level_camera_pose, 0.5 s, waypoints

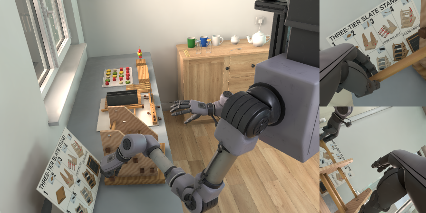R 53 798 1268, -84 51 17, -54 -75 -38, 96, tips 15 -12 123, 26 105 124, 5 106 125, -16 106 122, -40 102 103. L -247 871 970, -2 99 17, 100 3 -3, 8, tips 15 -36 124, 22 -59 125, 5 -59 125, -12 -43 55, -28 -40 51. Base. Camera 1083, -3 50 87, 100 6 0
R513700567416551517446425462096t500500500i500500500m500500500r500500500l500500500 L438718493498599517600503497008t500500500i500500500m500500500r500500500l500500500 B500500500

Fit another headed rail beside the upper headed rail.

L438718520498599517600503497000t505467484i498519491m500515493l500501500
